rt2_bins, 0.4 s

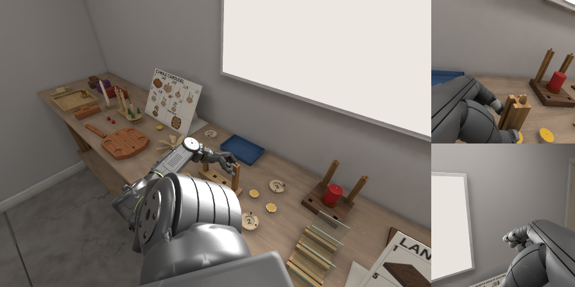R 509 -215 745, 37 69 -62, 92 -19 33, 81, tips 13 -10 103, 18 89 104, 3 89 105, -11 90 102, -24 88 86. L 270 581 137, 47 -67 -57, -81 -58 0, 8, tips 13 -24 104, 14 -51 106, 5 -37 59, -8 -34 53, -17 -33 48. Base. Head 77 40. Camera 72 84 721, 18 75 -64, 97 -23 0

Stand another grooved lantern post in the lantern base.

0 128 128 128 128 128 128 0 128 128 128 128 128 128 128 128 128 128 128 128 128 128 128 129 128 134 128 128 128 255 128 128 128 128 128 128 128 128 126 128 128 126 127 128 126 128 128 128 128 128
